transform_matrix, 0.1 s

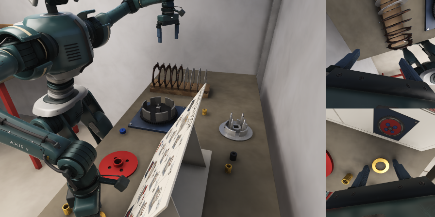R 448 -506 12, -1 0 -100, 49 -87 0, 65. L 403 378 261, 0 0 -100, -54 -84 0, 110. Base. Camera 719 -756 531, -26 81 -52, 96 29 -3
right matrix: 0.872 0.490 -0.011 0.448 0.490 -0.872 -0.001 -0.506 -0.010 -0.005 -1.000 0.012; gripper: 0.065
left matrix: 0.844 -0.537 -0.002 0.403 -0.537 -0.844 0.000 0.378 -0.001 0.001 -1.000 0.261; gripper: 0.110
base: 0.000 0.000 0.000

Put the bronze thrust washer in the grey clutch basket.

right matrix: 0.872 0.490 -0.011 0.448 0.490 -0.872 0.000 -0.506 -0.010 -0.005 -1.000 0.012; gripper: 0.026
left matrix: 0.844 -0.537 -0.002 0.403 -0.537 -0.844 0.000 0.378 -0.001 0.001 -1.000 0.262
